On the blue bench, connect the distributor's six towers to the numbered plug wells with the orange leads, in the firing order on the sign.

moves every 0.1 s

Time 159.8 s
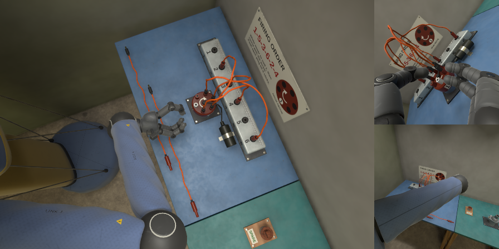C580 R496738300595520522496583444032t500472659i515527660m485527660e481640212

R496495488514506508500e498489483
R497495487514506508500e497491480
R497494487514507508500e494499472
R497495485514507508500e493501470
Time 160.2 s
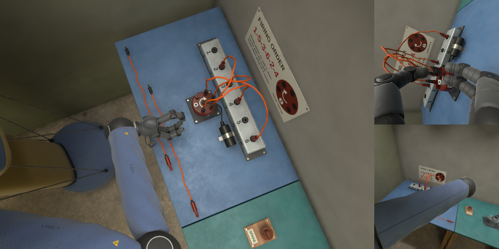C580 R495737294595528518480591465032t500472659i515527660m485527660e479639200

R498496484514507508500
R499496484514507508500
R499496483514508508500
R499496483514508508500
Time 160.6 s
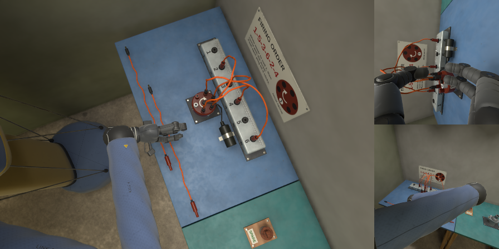C580 R495736286592536513465593488032t500472659i515527660m485527660e476639186

R499496481514508508500
R500496480514509508500
R501496479513510508500
R501497478513509507500
